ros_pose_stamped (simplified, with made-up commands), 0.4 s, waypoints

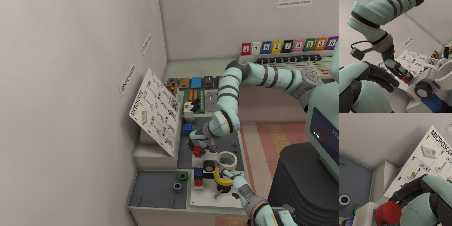R 562 -31 1069, 1 -2 -100, 77 -64 2, 33, tips 12 15 105, 18 61 106, 3 61 106. L 486 129 1071, 27 -58 -77, -31 70 -64, 54, tips 12 -6 105, 17 -73 105, 3 -73 105. Base. Camera 623 505 1681, 3 -79 -62, -99 5 -12
right_pose: {position: {x: 0.5622, y: -0.0310, z: 1.0688}, orientation: {x: 0.905, y: 0.426, z: 0.002, w: 0.009}}
right_gripper: {position: 0.0333}
right_thumb: {thumb_x: 0.0117, thumb_y: 0.0151, thumb_z: 0.1045}
right_index: {index_x: 0.0180, index_y: 0.0609, index_z: 0.1060}
right_middle: {middle_x: 0.0027, middle_y: 0.0611, middle_z: 0.1056}
left_pose: {position: {x: 0.4858, y: 0.1288, z: 1.0710}, orientation: {x: -0.197, y: 0.920, z: -0.331, w: 0.076}}
left_gripper: {position: 0.0541}
left_thumb: {thumb_x: 0.0124, thumb_y: -0.0058, thumb_z: 0.1046}
left_index: {index_x: 0.0174, index_y: -0.0725, index_z: 0.1051}
left_middle: {middle_x: 0.0033, middle_y: -0.0726, middle_z: 0.1050}
base: {forward: 0.0000, left: 0.0000, turn_left: 0.000}

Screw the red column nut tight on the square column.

right_pose: {position: {x: 0.5610, y: -0.0322, z: 1.0690}, orientation: {x: 0.649, y: 0.761, z: 0.001, w: 0.007}}
right_gripper: {position: 0.0435}
right_thumb: {thumb_x: 0.0119, thumb_y: 0.0113, thumb_z: 0.1045}
right_index: {index_x: 0.0180, index_y: 0.0689, index_z: 0.1051}
right_middle: {middle_x: 0.0027, middle_y: 0.0671, middle_z: 0.1056}
left_pose: {position: {x: 0.4858, y: 0.1273, z: 1.0710}, orientation: {x: -0.197, y: 0.920, z: -0.330, w: 0.076}}
left_gripper: {position: 0.0542}
left_thumb: {thumb_x: 0.0126, thumb_y: -0.0055, thumb_z: 0.1045}
left_index: {index_x: 0.0173, index_y: -0.0727, index_z: 0.1051}
left_middle: {middle_x: 0.0034, middle_y: -0.0724, middle_z: 0.1050}
